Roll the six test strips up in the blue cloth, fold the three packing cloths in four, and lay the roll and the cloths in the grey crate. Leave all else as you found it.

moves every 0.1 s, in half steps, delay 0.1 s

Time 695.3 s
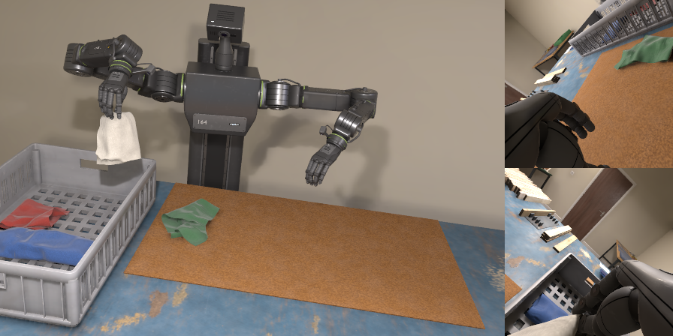C524 R418618580499597475497475403000t509530606i521539605m502544607r489539603l476540592e366605663 L563661605491599489562514577040t513487604i517435605m504434605r489434602l477433591e608623697

R469544520510506500500
R482552519510504500500
R492556519512502501500
R497556518513502499500
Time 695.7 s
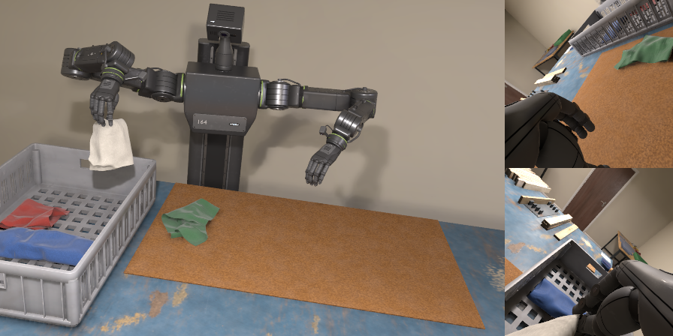C524 R412626583499598480494480402000t509530606i521539605m502544607r489539603l476540592e362609666 L563661605491599489562514577040t513487604i517435605m504434605r489434602l477433591e608623697

R499556519513502499500
R501556520513502499500e494510505
R502558518513500499500e495510504
R502558518513500499500e496510502
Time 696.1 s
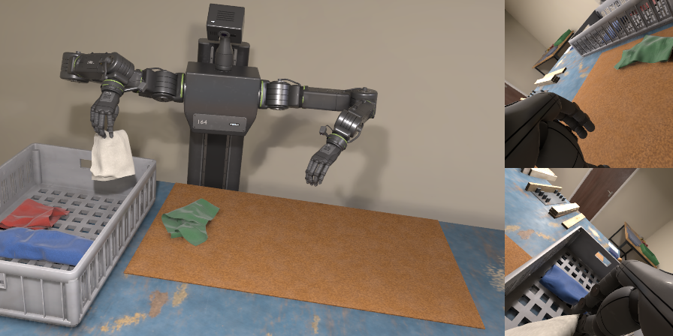C524 R412636586499599487493487401000t509530606i521539605m502544607r489539603l476540592e361612667 L563661605491599489562514577040t513487604i517435605m504434605r489434602l477433591e608623697

R501558516513500499500e497510500
R501558513513500499500
R500558507513502499500
R500560497516502499500
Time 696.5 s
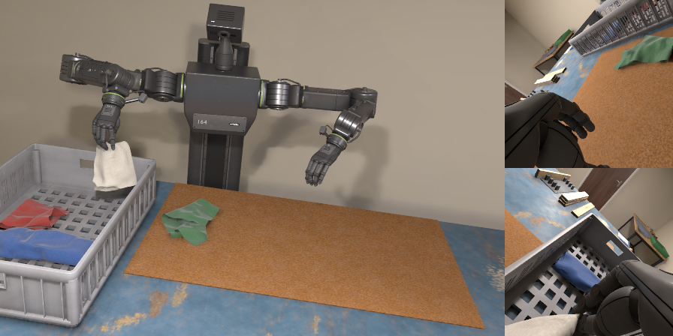C524 R412646589499600495493495400000t509530606i521539605m502544607r489539603l476540592e360614668 L563662605491599489562514577040t513487604i517435605m504434605r489434602l477433591e608623697

R499558487517500497500
R497550473518500498500
R497542463521500498500
R496536453523500499500
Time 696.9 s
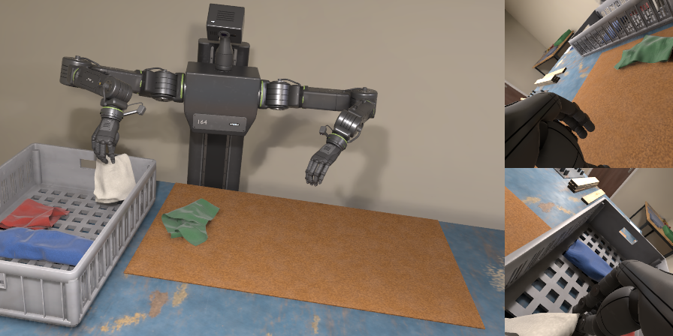C524 R412656587501600504492504400000t509530606i521539605m502544607r489539603l476540592e362615665 L563661605491599489562514577040t513487604i517435605m504434605r489434602l477433591e608623697

R497530446521500498500
R496526443520500499500
R496524443518500498500
R495526445518500498500
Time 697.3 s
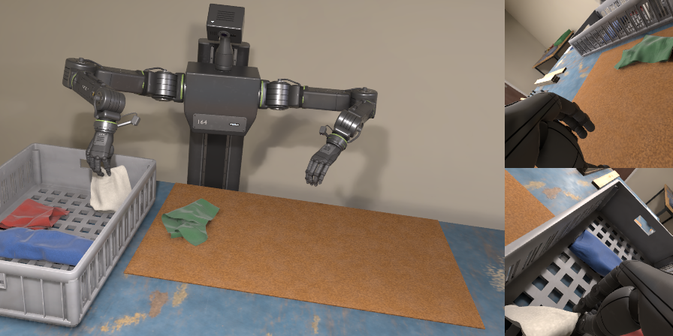C524 R411662578502598518492518402000t509530605i521539604m502544607r489539603l476540592e368614656 L563661605491599489562514577040t513487604i517435605m504434605r489434602l477433591e608623697

R497526446516500499500e552502444
R495528448516500499500e554502448
R495530448513500499500
R494534449513500499500
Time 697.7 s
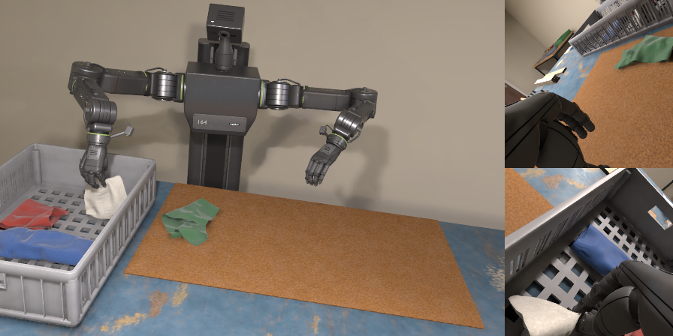C524 R411667569503596529493529405000t509531605i521539604m502544607r489539603l476540592e376614646 L563661605491599489562514577040t513487604i517435605m504434605r489434602l477433591e608623697

R496534450510500500500
R497532456510500500500
R498528462507500500500
R498522472
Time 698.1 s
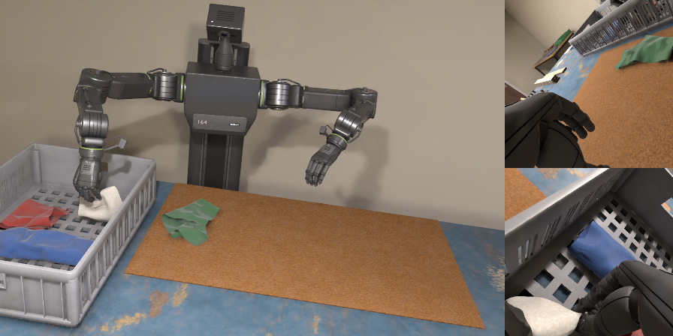C524 R410673560503593536493537407000t509531605i521539604m502544607r489539603l476540592e386618638 L563661605491599489562514577040t513487604i517435605m504434605r489434602l477433591e608623697

R497516480502500501500
R497508490
hold
hold
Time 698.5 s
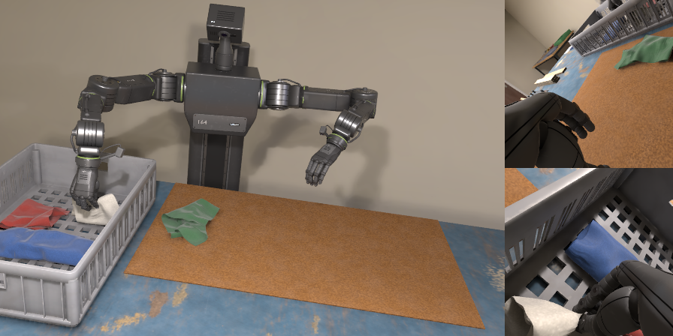C524 R410676556503592539493539408000t509531605i521539604m502544607r489539603l476540592e392621634 L563661605491599489562514577040t513487604i517435605m504434605r489434602l477433591e608623697

R500498503500500500500
hold
hold
hold
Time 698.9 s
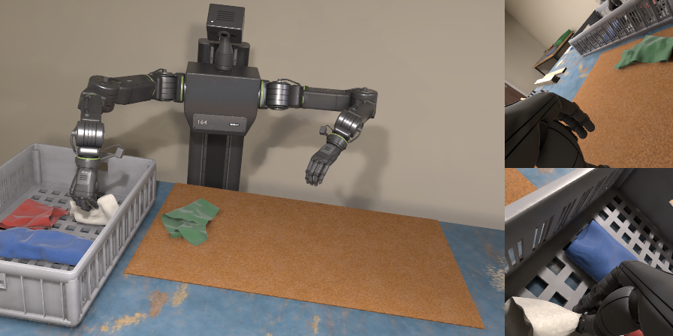C524 R410676556503592539493539408000t509531605i521539604m502544607r489539603l476540592e393621634 L563661605491599489562514577040t513487604i517435605m504434605r489434602l477433591e608623697

hold
hold
R502498501
hold
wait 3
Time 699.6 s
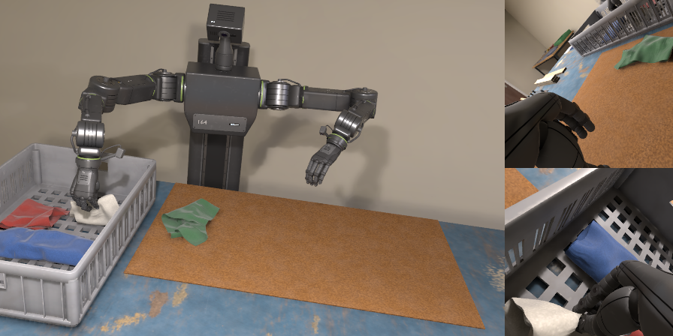C524 R410676556503592539493539408000t509531605i521539604m502544607r489539603l476540592e393621633 L563661605491599489562514577040t513487604i517435605m504434605r489434602l477433591e608623697

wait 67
R497506498
R495514489
R494522484
R493526478497500500500
R493528478
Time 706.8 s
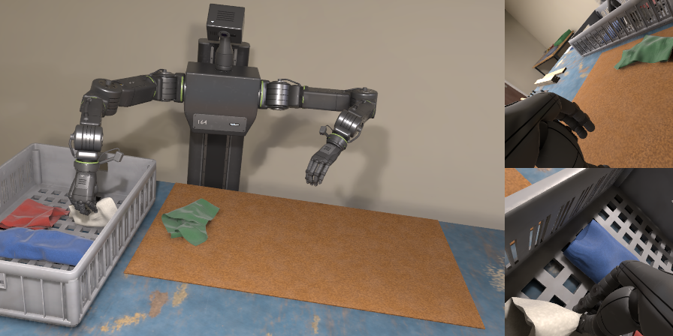C524 R409679553503592539493539408000t509531605i521539604m502544607r489539603l476540592e395623632 L563661605491599489562514577040t513487604i517435605m504434605r489434602l477433591e608623697

R493530478494500501500
R494532481492500501500
R494532484490500500500
R495532487487500501500
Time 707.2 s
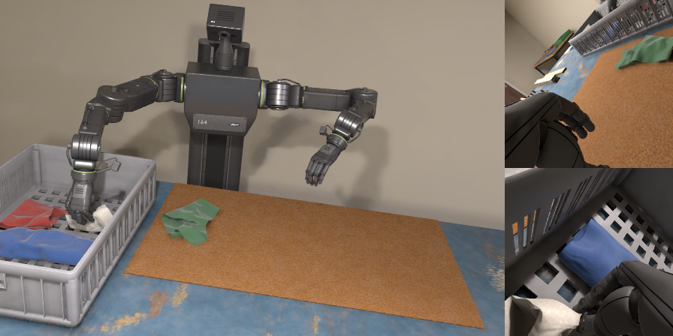C524 R408684549503593536493536407000t509531605i521539604m502544607r489539603l476540592e400627630 L563662605491599489562514577040t513487604i517435605m504434605r489434602l477433591e608623697

R495532489487500501500
R496526492487500501500
R498520496490500500500
R498510499
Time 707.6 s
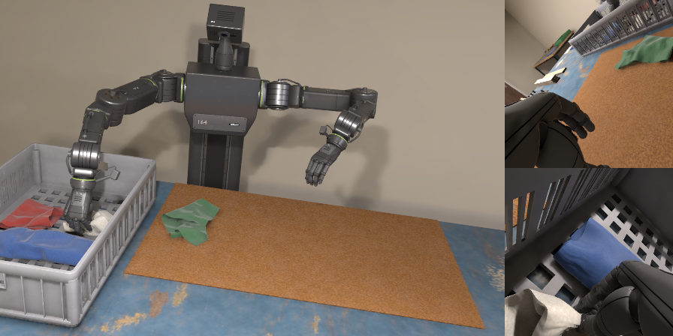C524 R408689546502596529493530405000t509531605i521539604m502544607r489539603l476540592e399630630 L563661605491599489562514577040t513487604i517435605m504434605r489434602l477433591e608623697

hold
R499500502
hold
Rm502490495
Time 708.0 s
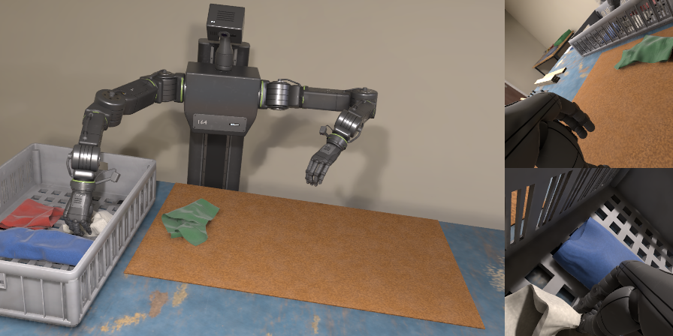C524 R408691546502596528493528404000t509531605i521539604m502544607r489539603l476540592e399631630 L563661605491599489562514577040t513487604i517435605m504434605r489434602l477433591e608623697

hold
hold
hold
R499496502t506528488m499490495
R499492502t505518493i497497498m499497497r500506500l499505501
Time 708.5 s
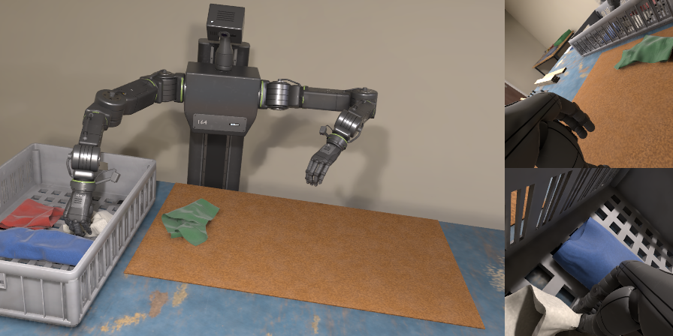C524 R408691546502596528493528404000t509531605i521539604m505544607r489539603l476540592e399631630 L563661605491599489562514577040t513487604i517435605m504434605r489434602l477433591e608623697

R500490500t504500498i498510501m499510499r499514501l498515501
R500490500t504488499i498519501m500513499r500519500l499521501
R500490500t503484500i498519500m500513499r500513500l501518499
R500490500i498514499m500509499r501508499l502509499
